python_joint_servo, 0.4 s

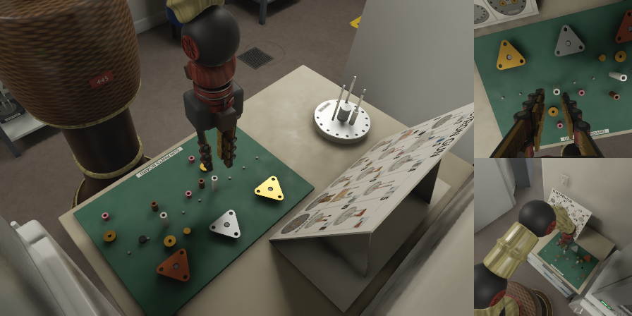R joints -4 27 39 85 1 30 13, 594 43 118, 0 1 -100, -17 -98 -1, 26. Torso joints 411. Base. Camera 935 -236 666, -45 44 -78, 68 73 2
arm.servo_j([-0.070, 0.466, 0.678, 1.482, 0.025, 0.515, 0.223])
arm.gripper.move(0.026)
torso.move(0.411)
base.move(0.000, 0.000, 0.000)

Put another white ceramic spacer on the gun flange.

arm.servo_j([-0.060, 0.497, 0.692, 1.470, 0.009, 0.483, 0.227])
arm.gripper.move(0.027)
